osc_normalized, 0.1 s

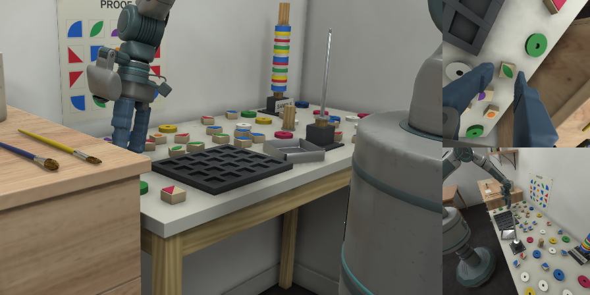R 651 48 64, -5 29 -96, -16 94 29, 42. Base. Camera -76 704 348, 56 -78 -28, -80 -60 4

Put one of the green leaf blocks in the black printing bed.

[0.007, 0.015, -0.047, 0.000, 0.000, 0.000, 0.06, 0.000, 0.000, 0.000]
